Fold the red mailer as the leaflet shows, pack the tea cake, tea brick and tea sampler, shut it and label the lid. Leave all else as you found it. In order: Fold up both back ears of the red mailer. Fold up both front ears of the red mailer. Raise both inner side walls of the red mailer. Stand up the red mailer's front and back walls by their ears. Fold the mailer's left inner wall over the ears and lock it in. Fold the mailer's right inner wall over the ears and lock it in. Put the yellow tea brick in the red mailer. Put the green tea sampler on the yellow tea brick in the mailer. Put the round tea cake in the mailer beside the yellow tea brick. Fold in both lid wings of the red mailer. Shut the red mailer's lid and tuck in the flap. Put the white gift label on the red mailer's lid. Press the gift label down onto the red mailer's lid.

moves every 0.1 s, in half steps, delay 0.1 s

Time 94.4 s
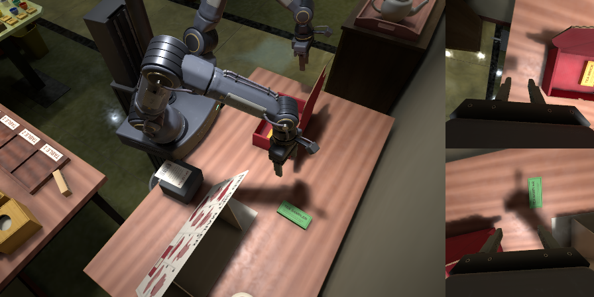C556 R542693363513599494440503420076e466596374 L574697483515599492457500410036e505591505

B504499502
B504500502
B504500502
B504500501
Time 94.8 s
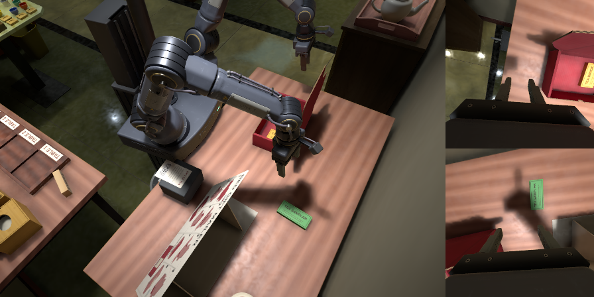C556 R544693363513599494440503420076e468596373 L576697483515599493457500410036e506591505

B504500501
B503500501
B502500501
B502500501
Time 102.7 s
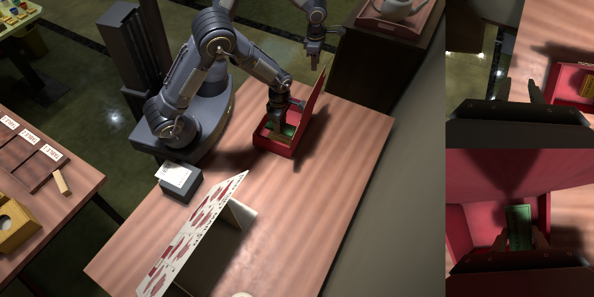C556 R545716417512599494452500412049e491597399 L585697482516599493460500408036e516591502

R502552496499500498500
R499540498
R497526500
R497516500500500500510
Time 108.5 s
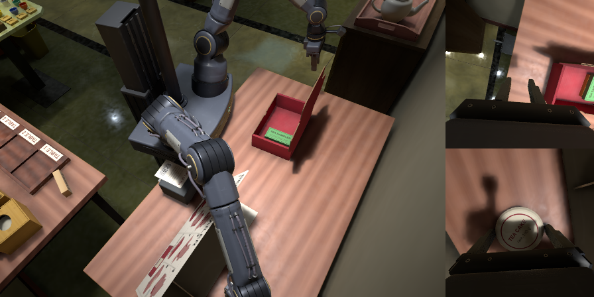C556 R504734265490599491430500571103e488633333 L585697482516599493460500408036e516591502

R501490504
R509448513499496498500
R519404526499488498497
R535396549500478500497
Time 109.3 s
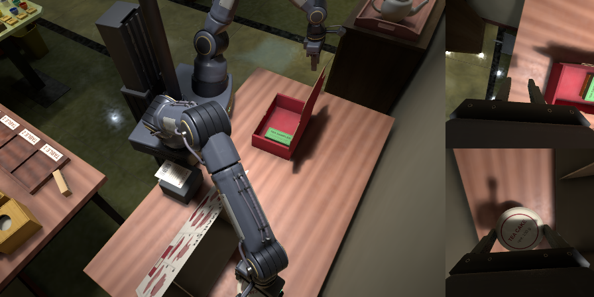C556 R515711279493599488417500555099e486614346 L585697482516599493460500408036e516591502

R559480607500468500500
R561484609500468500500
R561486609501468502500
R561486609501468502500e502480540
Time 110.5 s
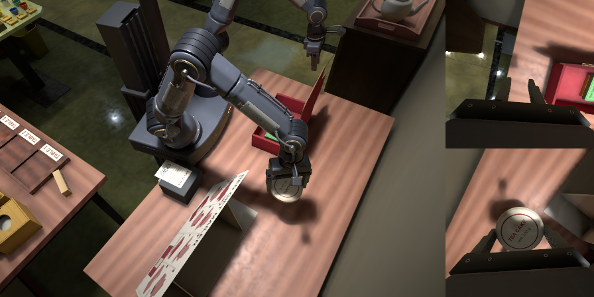C556 R539702350502599486401500486099e480593377 L585697482516599493460500408036e516591502

R419500592501468502500
R437502604501468502500
R461504614501468502500
R499506616500468500500
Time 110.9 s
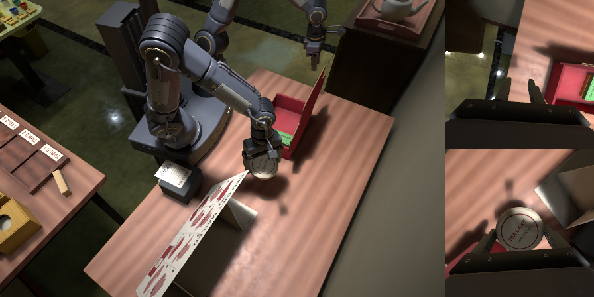C556 R523702371506599487407501462099e466587380 L585697482516599493460500408036e516592502

R533508612500470500500
R556510613501468502500
R565510608501468502500
R567508607502468499500
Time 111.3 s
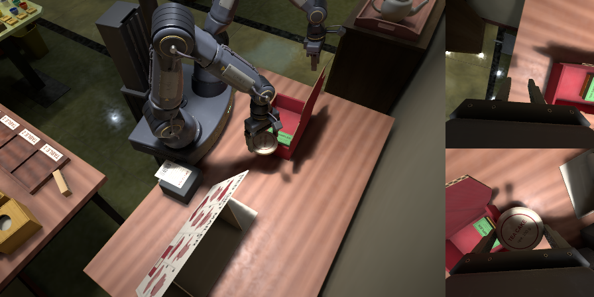C556 R528704396508599488419499442099e472588390 L585697482516599493460500408036e516592502

R567508604502468499500
R568510606502466499500
R566510603502468499500
R566508603502468499500
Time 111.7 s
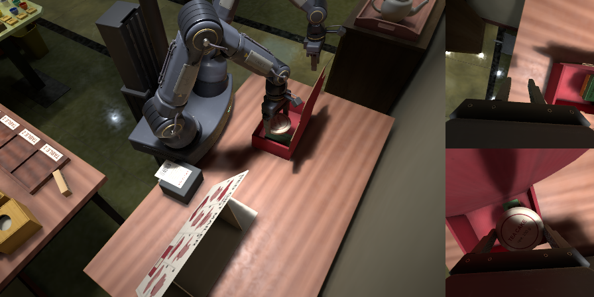C556 R543706419510599491435499424099e485593401 L585697482516599493460500408036e516591502

R562508598502470499500
R537504559500482497500
R511500519
hold
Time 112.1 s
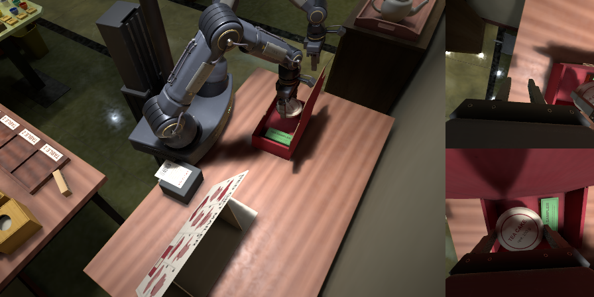C556 R555709438512599493452500412099e495601410 L586697482516599493460500408036e516591502

R497498495500500500500
R498498497
hold
hold
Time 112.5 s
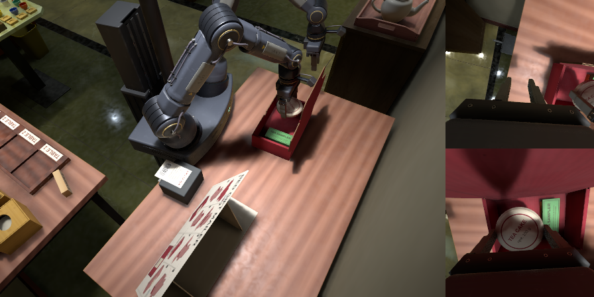C556 R555709438512599493452500412099e495601410 L585697482516599493460500408036e516591502

hold
R498498497
hold
R498498497
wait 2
R500534497
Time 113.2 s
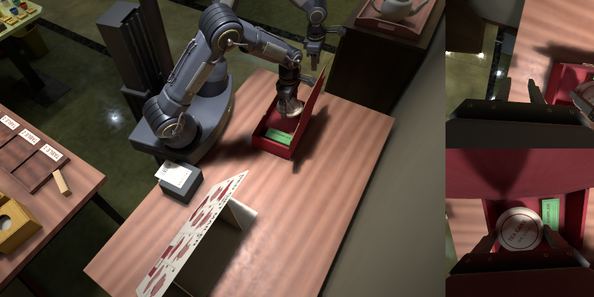C556 R555709438512599493452500412099e495601410 L585697482516599493460500408036e516591502

R505570497
R507588495
R507580495
R502564496
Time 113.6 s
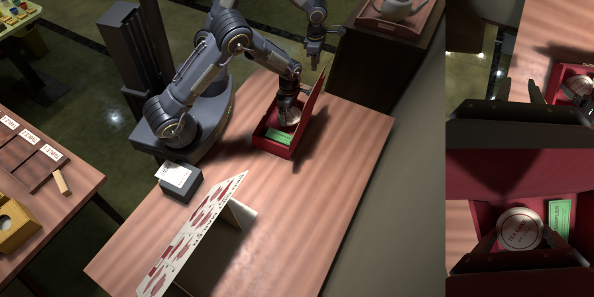C556 R556721437512599493452500412099e501607413 L585697482516599493460500408036e516592502

R499544498
R497526500
R499514498500500500510
R499506498
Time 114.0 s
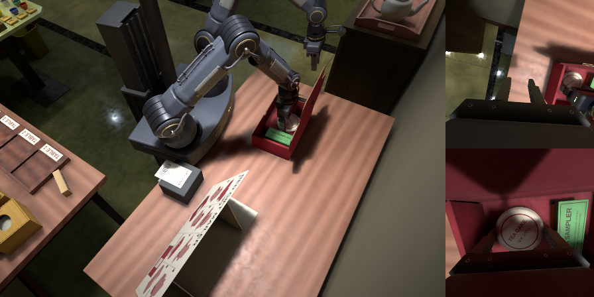C556 R557732437512599493452500412099e506613417 L585697482516599493460500408036e516591502

R497500500
hold
R497492500
R496456501
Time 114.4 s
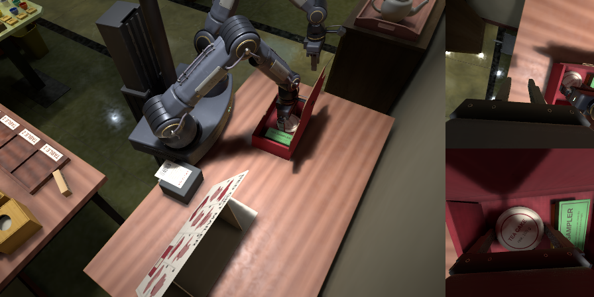C556 R557733437512599493452500412109e506614417 L585697482516599493460500408036e516591502

R491418501500500500460
R487402495500500500460
R481404484500500500460
R471422459
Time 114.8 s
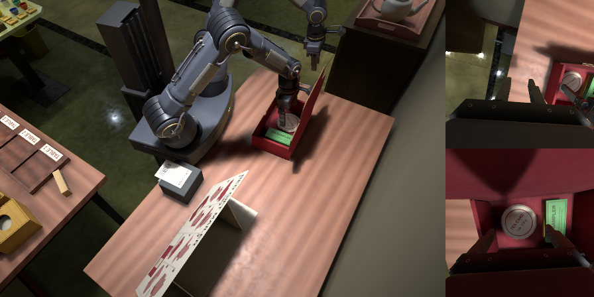C556 R555716436512599493452500412109e500605413 L585697482516599493460500408036e516591502

R460436437500500500460
R454456422500500500460
R450466416500502500462
R450472416
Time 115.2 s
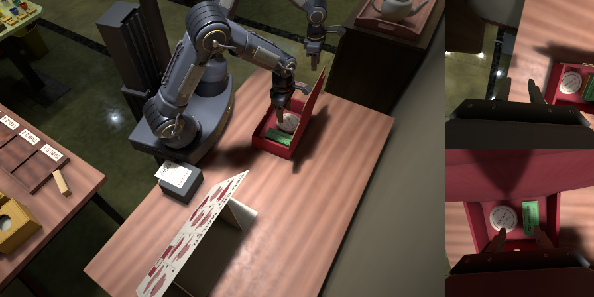C556 R547704423513599493452500412052e488595402 L585697482516599493460500408036e516592502

R452472416
R451472414
R453474420
R470484450
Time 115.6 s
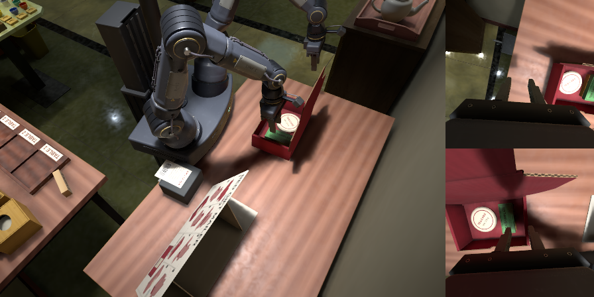C556 R537698405513599493452500412035e475589389 L585697482516599493460500408036e516592502

hold
hold
hold
hold
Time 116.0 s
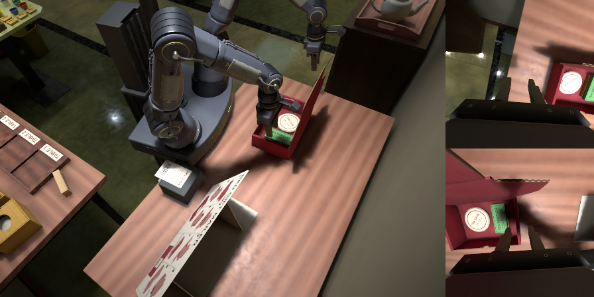C556 R534697400513599493452500412035e470588385 L585697482516599493460500408036e516592502

R497498500
B498503499
B491510494
B482521488
B474532482
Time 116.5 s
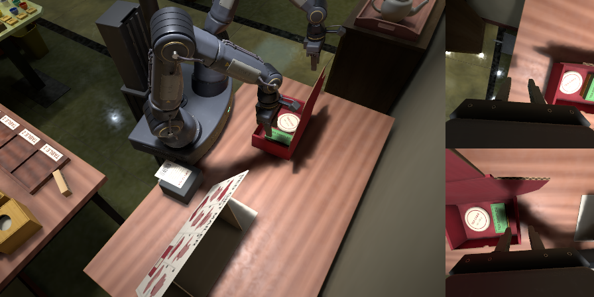C556 R533697401512599493451500413035e469588387 L585697483515599493460500409036e515591504

B468540478
B464546475
B462548474
B463545475
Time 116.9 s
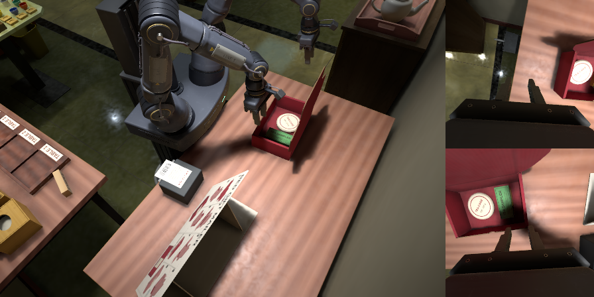C556 R524697416512599492446500416035e459588406 L580697494515599492454500411036e512591519

B466542477
B472535480
B479526485
B487516491
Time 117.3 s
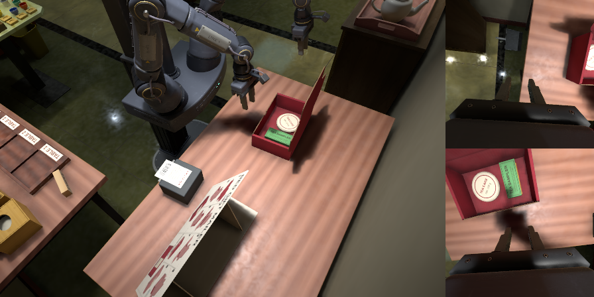C556 R514697434511599491440500420035e449588427 L576697508515598491448500415036e510592537

hold
hold
hold
hold
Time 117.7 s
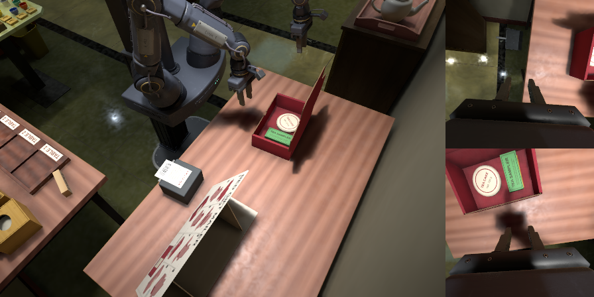C556 R513697437511599491439500421035e447588432 L576697510514599491447500415036e510592541

hold
hold
hold
R506496466500476500500 L507498476500524500500
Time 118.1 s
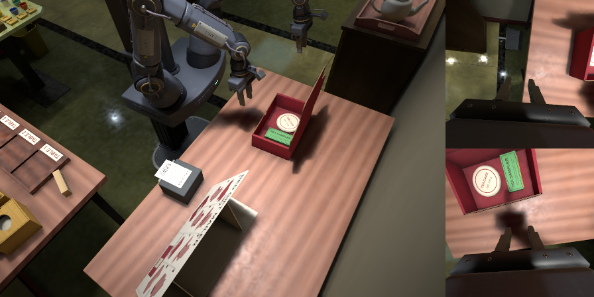C556 R513697437511599491439500421035e447588432 L576697510514599491447500415036e510592541

R516494434500452503500 L518498452500548500500
R521494415500444503500 L520498441503556500500
R521494415499442504500 L522498439503558500500
R519492420499442504500 L522496442500558500500
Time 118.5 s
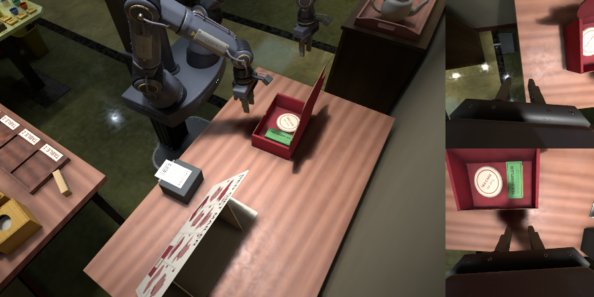C556 R515696428512599494458499409035e447590425 L578697504512599488429500430036e515594538

R519492422499442504500 L520496444500558500500
R519492420499440501500 L520498444501558499500
R519492420499442501500 L520498444501556499500
R521494421500442503500 L520498444500556500500
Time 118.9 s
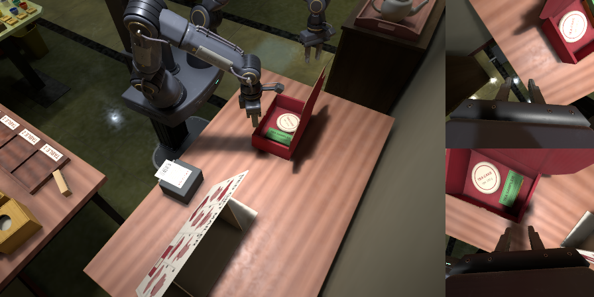C556 R521695408511599499506498400035e448594415 L584697490505599485404501472036e523599534

R522494422499442504500 L522498442500556500500
R529494424497442503500 L523498444500556500500
R538494427499442501500 L520498444503558500500
R547496431500440503500 L522498442503558500500
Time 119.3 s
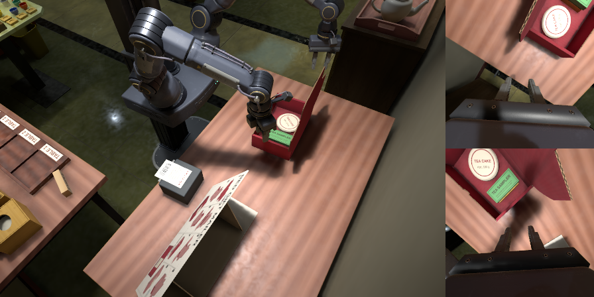C556 R526693392508600502546498411035e453600406 L589696477498599485401500513036e531607528

R552498438499442504500 L519498445500552500500
R557498441497442503500 L512498469500534500500
R556498448499446501500 L503498492
R534498469500466500500
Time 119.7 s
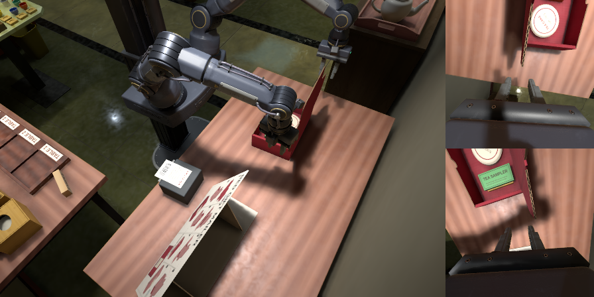C556 R537693377503600505579500439035e463612398 L593697467493599488412499547036e538615520

hold
R499496501499498499500
R499498501
hold
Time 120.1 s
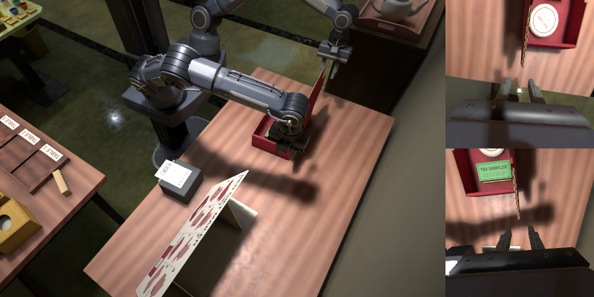C556 R542693373502600505588500452035e468617397 L593696467493599488412499548036e538615520

hold
hold
R500498503
hold
hold
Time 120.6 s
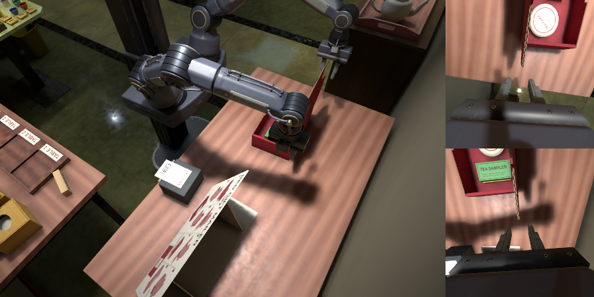C556 R542693373503600505588500452035e468617397 L593696467493599488412499548036e538615520

hold
R508498520 L487498481
R519498540 L476498462
R523498550 L471498453
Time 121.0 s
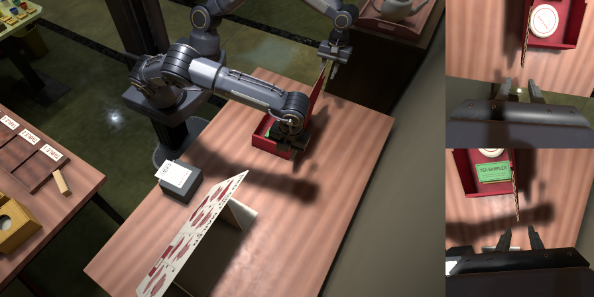C556 R543693375503600505588500452035e469617397 L593696465493599488412499548036e538615519

R522498546 L472498454
R514498528 L482498473
L493498493
hold
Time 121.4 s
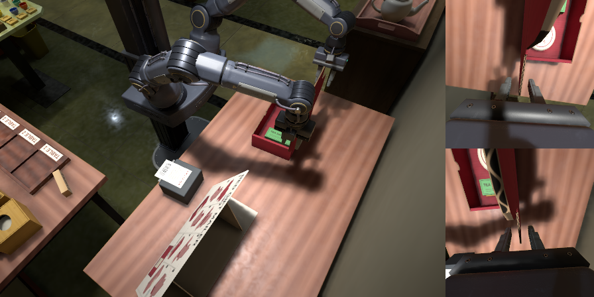C556 R548693383502600505588500452035e472617400 L588696457493599488412499548036e536615515

R499498501500500500464 L499498501499500499464
hold
hold
hold
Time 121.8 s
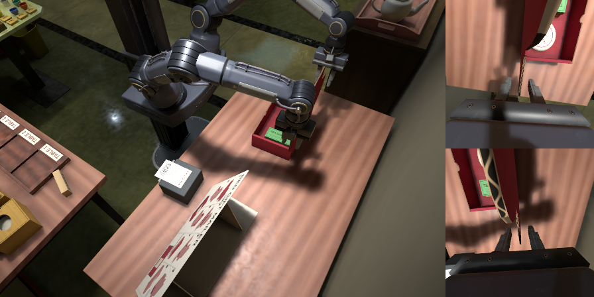C556 R548693383502600505588500452035e472617401 L588696456494599488412500548036e536615515

hold
hold
hold
hold
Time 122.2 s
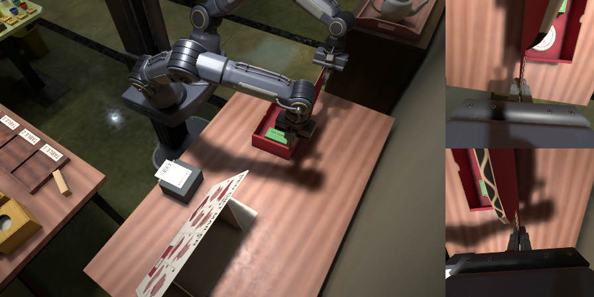C556 R548693383502600505588500452002e472617401 L588696456493599488412500548003e536615515

hold
hold
R491498506500516500500 L491498503500484500500
R484498510500534500500 L484498507500466500500
R480498517500552500500 L473498510500448500500
